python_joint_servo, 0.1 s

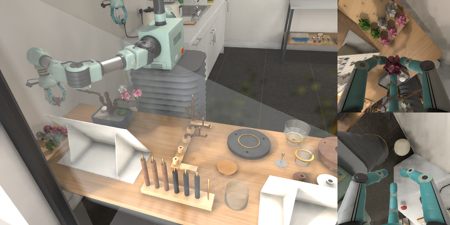R joints 141 35 -103 108 -85 117 -83, 365 -153 1180, 0 0 -100, 40 -92 0, 33, tips 0 -24 146, 21 12 146, -21 12 146. L joints 102 70 -94 93 -127 121 -40, 453 472 956, -2 0 -100, 93 -36 -2, 33, tips 0 24 146, 21 -12 146, -23 -13 146. Torso joints 306. Base. Camera -484 1294 1577, 30 -77 -57, -95 -32 -8
right.servo_j([2.465, 0.618, -1.805, 1.877, -1.480, 2.034, -1.453])
right.gripper.move(0.033)
right.move_thumb(0.000, -0.024, 0.146)
right.move_index(0.021, 0.012, 0.146)
right.move_middle(-0.021, 0.012, 0.146)
left.servo_j([1.776, 1.228, -1.641, 1.626, -2.211, 2.109, -0.690])
left.gripper.move(0.033)
left.move_thumb(0.000, 0.024, 0.146)
left.move_index(0.021, -0.012, 0.146)
left.move_middle(-0.023, -0.013, 0.146)
torso.move(0.306)
base.move(0.000, 0.000, 0.000)

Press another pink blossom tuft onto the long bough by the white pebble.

right.servo_j([2.469, 0.617, -1.805, 1.870, -1.479, 2.040, -1.459])
right.move_middle(-0.022, 0.012, 0.146)
left.servo_j([1.890, 1.189, -1.659, 1.760, -2.182, 2.218, -0.573])
left.gripper.move(0.019)
left.move_thumb(0.000, 0.008, 0.139)
left.move_index(0.000, 0.000, 0.134)
left.move_middle(-0.001, -0.001, 0.135)
torso.move(0.304)
